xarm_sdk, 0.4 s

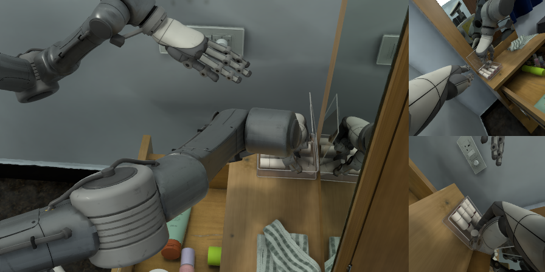R 690 299 665, 38 1 -93, -3 100 0, 8, tips 16 32 134, 17 66 135, 7 48 72, -11 45 63. L 474 452 721, 24 -6 -97, -94 24 -24, 39, tips 30 -105 101, 28 -153 107, 5 -166 110, -19 -156 105. Camera 594 -451 1547, -8 67 -74, 99 10 -2
right.set_servo_cartesian([689.8, 298.7, 665.5, -180.0, 22.1, -178.5])
right.set_gripper_position(67)
right.move_thumb(15.6, 32.4, 134.1)
right.move_index(17.0, 65.6, 135.4)
right.move_middle(6.7, 48.1, 71.6)
right.move_ring(-11.1, 45.3, 63.2)
left.set_servo_cartesian([473.8, 452.2, 721.5, -166.0, 0.1, -104.2])
left.set_gripper_position(316)
left.move_thumb(30.5, -104.6, 100.5)
left.move_index(28.5, -153.0, 107.4)
left.move_middle(4.6, -165.9, 110.0)
left.move_ring(-19.0, -156.1, 105.1)

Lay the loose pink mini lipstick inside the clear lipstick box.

right.set_servo_cartesian([690.7, 298.5, 664.1, -180.0, 22.0, -178.5])
right.set_gripper_position(134)
right.move_thumb(14.5, 26.9, 134.1)
right.move_index(16.1, 73.8, 135.4)
right.move_middle(6.7, 48.1, 73.8)
right.move_ring(-11.1, 44.3, 66.4)
left.set_servo_cartesian([474.1, 452.3, 721.4, -166.0, 0.1, -104.2])
left.set_gripper_position(327)
left.move_thumb(30.3, -104.6, 100.6)
left.move_index(29.5, -157.1, 102.3)
left.move_middle(4.6, -166.0, 109.8)
left.move_ring(-19.1, -156.1, 105.5)
